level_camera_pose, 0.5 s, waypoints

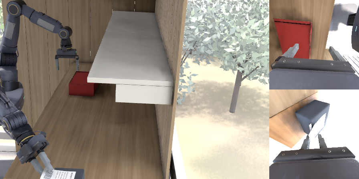R -277 740 1007, 62 56 -55, 67 -74 -1, 28. L -376 694 1983, 3 100 1, -100 3 3, 110. Base. Camera 836, 2 38 93, 100 -5 0
R431685502562556445567426499028 L406673746503600501400503503110 B500500500

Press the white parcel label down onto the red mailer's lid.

R431685502562556445567426499016
